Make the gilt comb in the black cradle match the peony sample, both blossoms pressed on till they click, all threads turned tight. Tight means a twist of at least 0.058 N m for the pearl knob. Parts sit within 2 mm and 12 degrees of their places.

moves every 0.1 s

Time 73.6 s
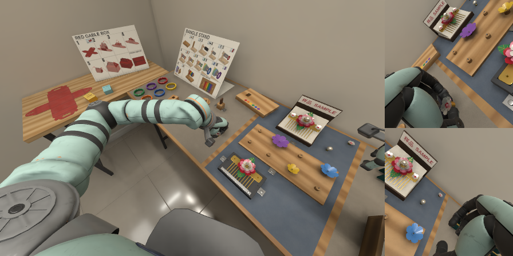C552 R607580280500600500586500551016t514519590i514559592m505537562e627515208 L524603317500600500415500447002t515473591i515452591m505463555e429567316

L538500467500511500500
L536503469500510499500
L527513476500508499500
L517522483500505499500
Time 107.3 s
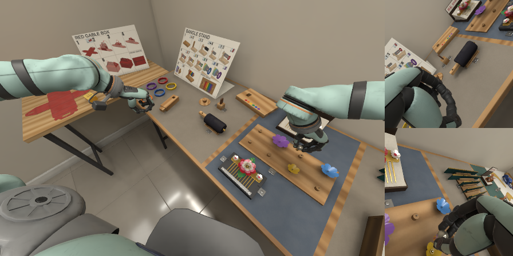C552 R585598300500600501593500462010t513528605i520551605m505551606e606520261 L456580332500600500414500449000t515467590i517458591m506463557e382521273

R446500488499491501500
R446500488499491500500
R447501488500491501500
R449503488500491501500
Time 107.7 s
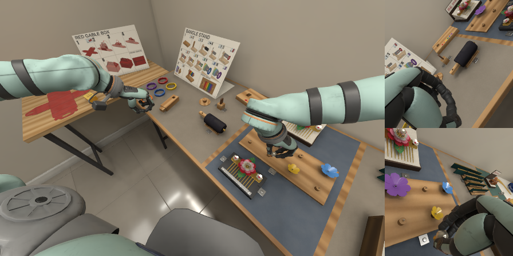C552 R562599296501600500597499476010t513528605i520551605m505551606e594520270 L456580332500600500414500449000t515467590i517458591m506463557e382521273

R458509490500493501500e474514518
R472518493500496501500
R485521495500498501500
R495516497500499501500
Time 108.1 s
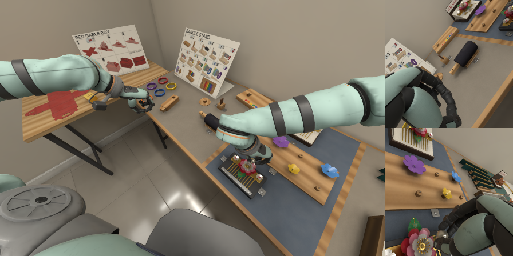C552 R548606293501600500599500483010t513528605i520551605m505551606e585527276 L456580332500600500414500449000t515467590i517458591m506463557e382521273

R500509498
hold
R500499499
hold
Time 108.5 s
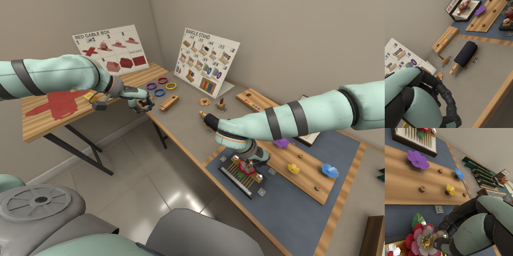C552 R548608293500600500599500483010t513528605i520551605m505551606e584529277 L456580332500600500414500449000t515467590i517458591m506463557e382521273

hold
hold
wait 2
R502499498
hold
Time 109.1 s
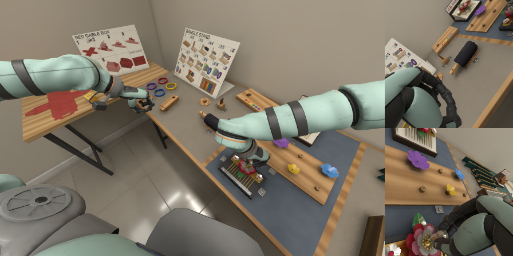C552 R548608293500600500599500483010t513528605i520551605m505551606e585529277 L456580332500600500414500449000t515467590i517458591m506463557e382521273

hold
hold
R499502500499500499500
R498505501498500498500
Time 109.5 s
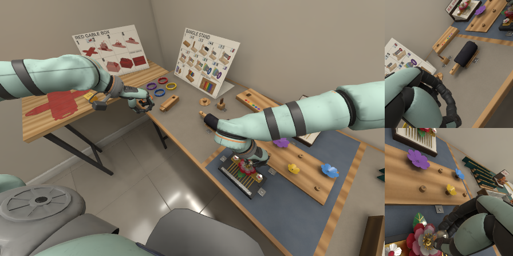C552 R548609293501600499599499483010t513528605i520551605m505551606e584529277 L456580332500600500414500449000t515467590i517458591m506463557e382521273

R498506501
R500506500
R501505499500500500500
R501504498
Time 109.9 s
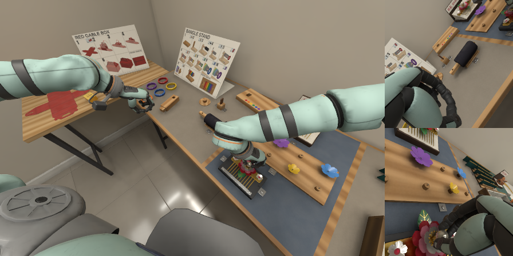C552 R548612293502600498599498483010t513528605i520551605m505551606e582531278 L456580332500600500414500449000t515467590i517458591m506463557e382521273

hold
hold
R500499499
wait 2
R501499499500507500500
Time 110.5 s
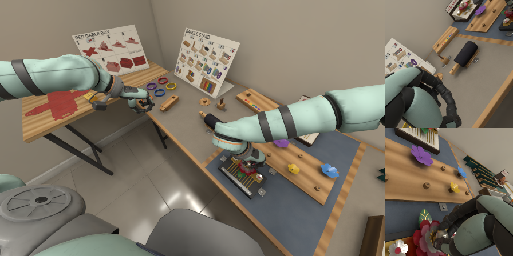C552 R547613293502600498598498482010t513528605i520551605m505551605e582532278 L456580332500600500414500449000t515467590i517458591m506463557e382521273

R501499499500518500500
R501500499500535500500
R501500499500549500500e514528498
R502500499500555500500
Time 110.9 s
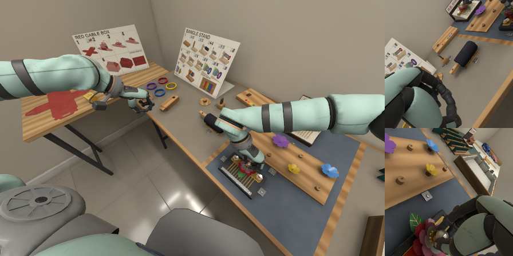C552 R548613293500600497572498431010t513528605i520551605m505551605e586539278 L456580332500600500414500449000t515467590i517458591m506463557e382521273

R502500499500557500500
R502500499501558500500
R501500498501558500500
R501500498500558501500e533545473
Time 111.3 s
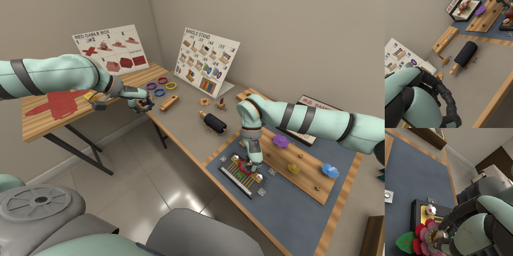C552 R548613293498600498493498400010t513528605i520550605m505550605e598554272 L456579332500600500414500449000t515467590i517458591m506463557e382521273

R501500498500557501500
R501500497500557500500
R501500497500558500500
R501500498501558501500e520544454
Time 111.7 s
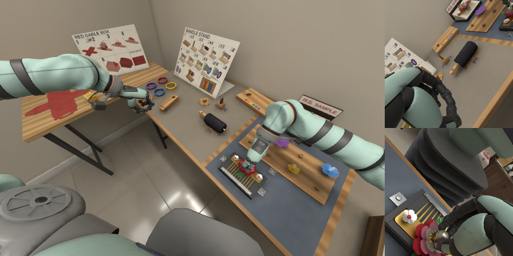C552 R548613293498600500420498440010t513528605i520550605m505550605e610573256 L456579332500600500414500449000t515467590i517458591m506463557e382520273

R501500498501556501500
R500500498500546501500
R500499498500533501500
R500499499500518500500
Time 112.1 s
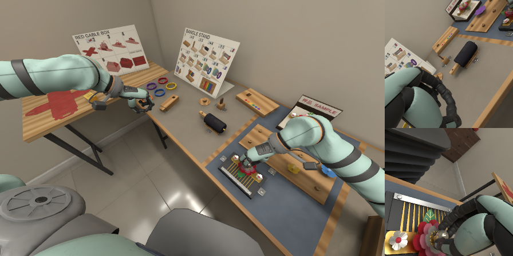C552 R548613293498600501400498497010t512528605i520550605m505550605e615586241 L456580332500600500414500449000t515467590i517458591m506463557e382521273

hold
R500499499501501500500
hold
Rt500509497i500496499m500495498
Rt500503499i500499499m500498499
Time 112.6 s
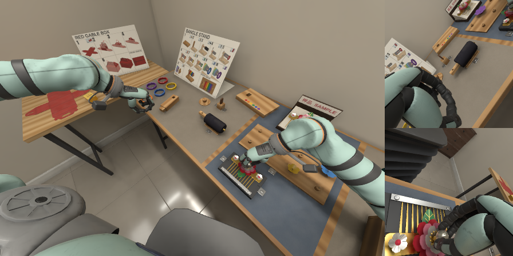C552 R548613293498600502400498499010t512528605i520550605m505550605e615587239 L456580332500600500414500449000t515467590i517458591m506463557e382521273

R500499499500499500500t500499500i500501500m500501500
R500499499500498500500t500499500i499502500m500501500
Rt500498500i500502500m500502500
R500499499500499500500t500498500i500503500m500503500
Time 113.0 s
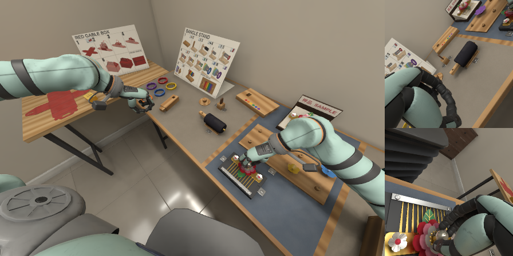C552 R548613293498600502400498497015t512525605i520552605m505552605e615586240 L456580332500600500414500449000t515467590i517458591m506463557e382521273

R500499499500498500500t500494500i500505500m500506500
R501499499500495500500t500495500
R501499499500492500500t500497500
R500498499500485500500m501501500
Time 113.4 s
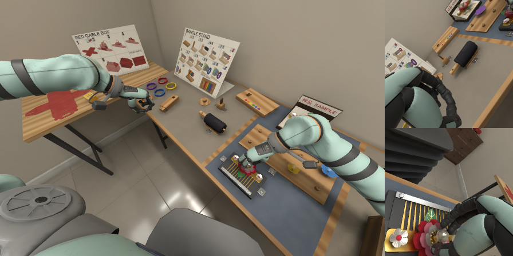C552 R548613293498600501401498487024t512521605i520557605m505558606e615585241 L456580332500600500414500449000t515467590i517458591m506463557e382521273

R500497499500475499500
R500498499500462498500
R500498499500452498500e485468539
R500497500500447499500
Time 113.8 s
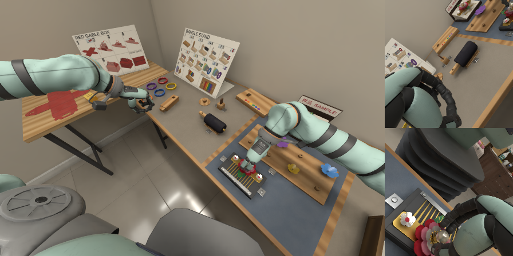C552 R548613293499600501426500432024t512521605i520557605m506558606e611575254 L456580332500600500414500449000t515467590i517458591m506463557e382521273

R500496500500446499500
R500497499500446499500
R500498499500446499500
R500498499500446500500
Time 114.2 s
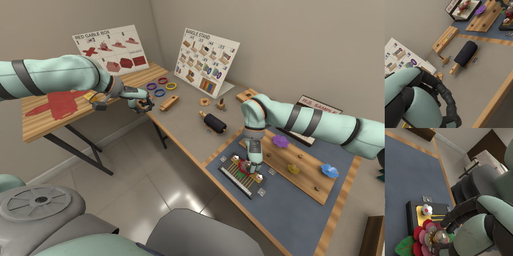C552 R548612293500600500489500401024t512521605i520557605m506558606e600557269 L456580332500600500414500449000t515467590i517458591m506463557e382521273

R500498499500446500500
R500499499500446500500e472468516
R500499499500446500500
R500498499500446500500
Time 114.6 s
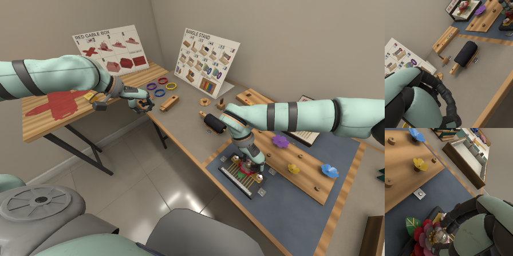C552 R548613293500600500573500431024t512521605i520557605m506558606e589542277 L456580332500600500414500449000t515467590i517458591m506463557e382521273

R500498499500447500500
R500498499500447500500
R500499498500447500500e494480499
R500499498500447500500
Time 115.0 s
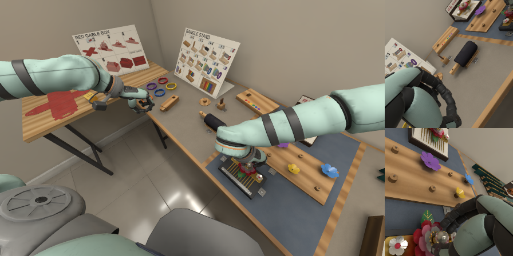C552 R548612293500600500600500506024t512521605i520557605m506558606e583530278 L456580332500600500414500449000t515467590i517458591m506463557e382521273

R500498498500446500500
R500498498500447500500
R500499498500449500500
R500498498500458500500e521489488
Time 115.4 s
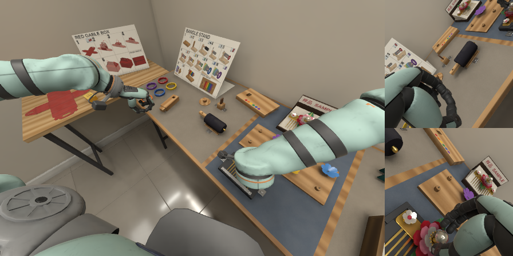C552 R547612293501600500566500575024t512521605i520557605m506558606e586521274 L456580332500600500414500449000t515467590i517458591m506463557e382521273

R501498498500470501500
R501499499500485501500
R500500499500496500500
R500499499
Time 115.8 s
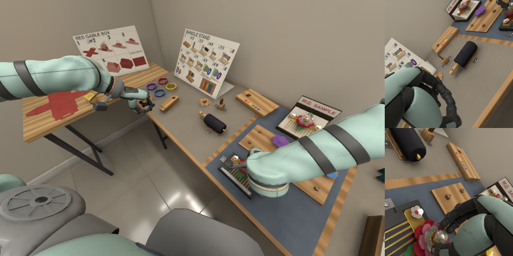C552 R547613293500600500549500587024t512521605i520557605m506558606e591520271 L456580332500600500414500449000t515467590i517458591m506463557e382521274

hold
Rt500504500i500498501m500497500
R501499499500502501500t500506500i500496501m500494500
R501499499500503501500t500506500i500495500
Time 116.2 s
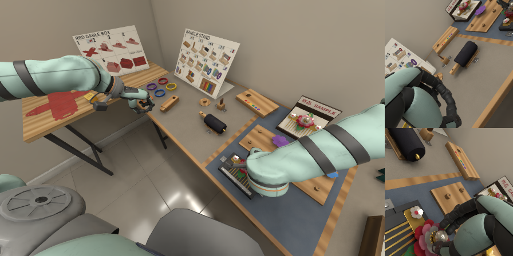C552 R547613293500600500551500586017t512524605i520555606m506554606e591520271 L456580332500600500414500449000t515467590i517458591m506463557e382521274

R501499499500503500500t500505500i500493500m500494500
R500498499500502500500t500505500i500493500m500494500
R500498499500502500500t500501500i500494500m500499500
R500499499500503500500t501504499i500498499m500497499
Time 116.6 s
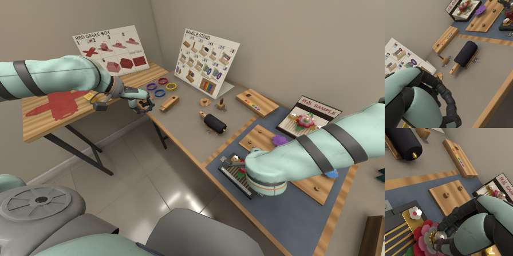C552 R547613293500600500554500584012t512526605i520550606m506552606e591520271 L456580332500600500414500449000t515467590i517458591m506463557e382521274

R500499499500504500500t501508497i499497498m499496497
R500499498500507500500t501510497m499495497
R501500499500516500500t501509497
R501500499501525500500t501508498m500495498
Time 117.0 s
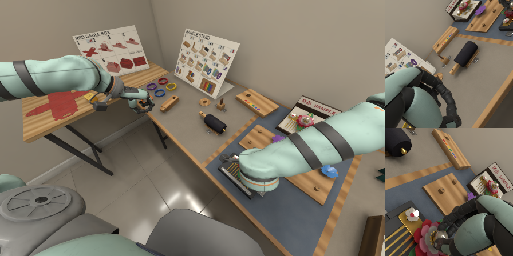C552 R547613293500600500568501573010t512528604i520550605m505551605e589521273 L456580332500600500414500449000t515467590i517458591m506463557e382521274

R501499499501538500500
R501499500500548500500i499496498
R501499500500552500500
R501499499500553500500t501509497
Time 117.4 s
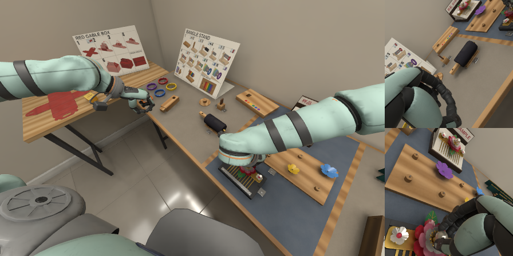C552 R548613293500600500600500509010t512528605i520550605m505551605e584528277 L456580332500600500414500449000t515467590i517458591m506463557e382521274

R501499499500553500500t501511497i499496499m500494498e501527505
R501499499501553500500i499495499
R501499499501553500500
R501499499500553500500
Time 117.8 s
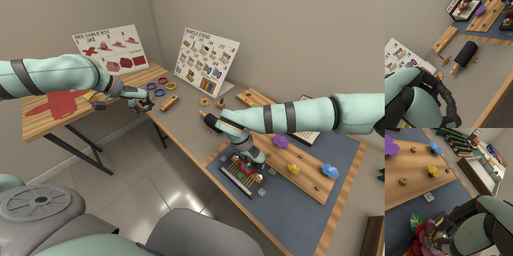C552 R547612293500600500575500434010t512528605i520550605m506551606e586538277 L456579332500600500414500449000t515467590i517458591m506463557e382521273

R501499499500553500500
R501500498501553500500
R501500498501553500500e528538483
R501499498500553501500
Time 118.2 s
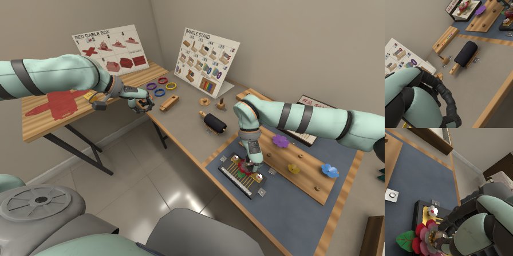C552 R548612293500600500503500400010t513528605i520550605m506551606e596552272 L456580332500600500414500449000t515467590i517458591m506463557e382521273

R501500498501553500500
R501500498501553500500
R500499498500553500500
R500499498500553500500e520542462
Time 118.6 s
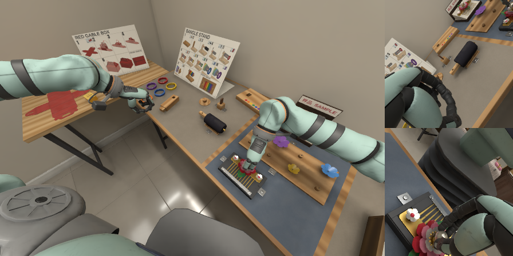C552 R548612293501600499430500429010t512528605i520550605m506551606e608569260 L456580332500600500414500449000t515467590i517458591m506463557e382521273

R500500498501554500500
R500500498501552500500
R500499499501542501500
R500499499501530501500
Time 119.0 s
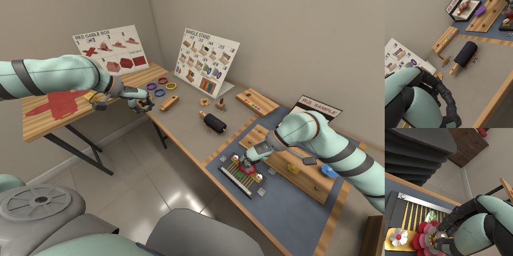C552 R548612293500600500400500491010t512528605i520549605m506551606e614584244 L456580332500600500414500449000t515467590i517458591m506463557e382521273

R500499499500516500500
R500499499500505500500t501509497i500497499
Rt501508498m500495498
hold
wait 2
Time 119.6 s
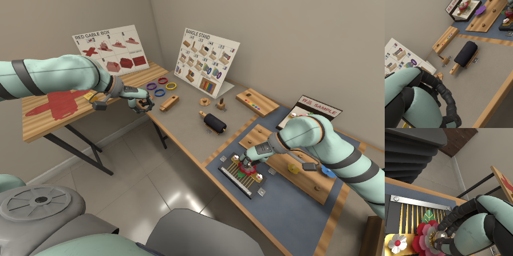C552 R548612293500600500400500500010t513528605i520550605m506551606e614586241 L456580332500600500414500449000t515467590i517458591m506463557e382521273

R499499499
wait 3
Rt500504499i500499500m500498499
R500500499500499500500t500501500i500500501m500499500
Rt500499500i500501500m500501500
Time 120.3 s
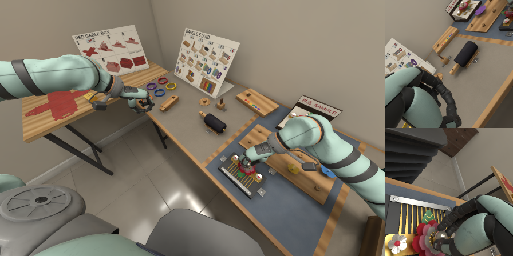C552 R548613293500600500400500499011t512527605i521550606m506551606e614586241 L456580332500600500414500449000t515467590i517458591m506463557e382521273

R500499499500499500500t500498500i500502500m500502500
R500499499500498500500t500498500i500503499m500503500
R500499499500497500500t500497500i500503500m500503500
R501499499500496500500t500494500i500506500m500505500
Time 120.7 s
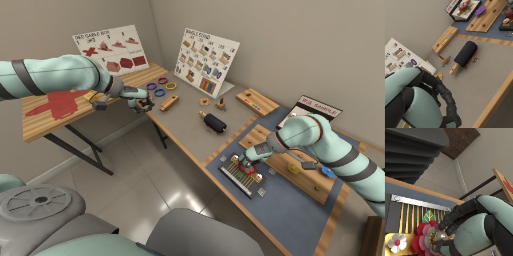C552 R547613293500600499400500496016t512524605i520552605m506554606e614586242 L456580332500600500414500449000t515467590i517458591m506463557e382521273

R501499499500493500500t500496499
R500499498500485500500
R500498499500475500500
R501498499500462500500
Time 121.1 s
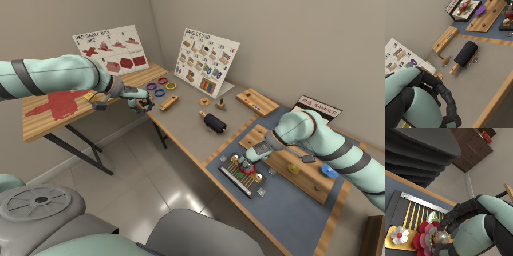C552 R547613293500600499402500479024t512521604i520557606m506558606e613582247 L456580332500600500414500449000t515467590i517458591m506463557e382521273

R501498499500451500500m499500499
R500498500500447500500
R500498500500446500500e477463538
R500498500501446500500t500501500
